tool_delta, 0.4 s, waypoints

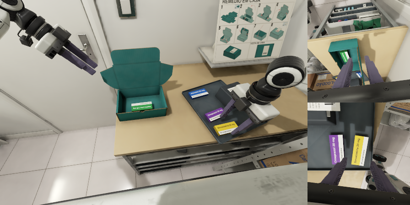R 315 436 231, 0 100 0, 23 0 -97, 69. L -261 302 421, 54 84 7, -14 1 99, 36. Base. Head -8 52. Camera 1353, 0 79 61, 100 0 0

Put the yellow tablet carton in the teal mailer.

R500500500500500500494 E499500
